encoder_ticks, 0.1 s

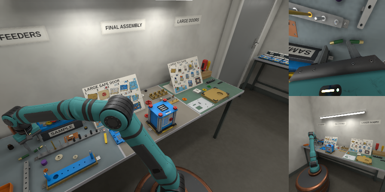R joints -34 24 82 0 74 20, 742 466 51, 0 0 -100, -25 97 0, 59. Base. Camera -91 412 771, 57 -60 -56, -72 -69 1
1656,2319,2980,2045,2890,2277,59,0,0,2048

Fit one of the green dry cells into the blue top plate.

1657,2322,2990,2045,2876,2277,59,0,0,2048
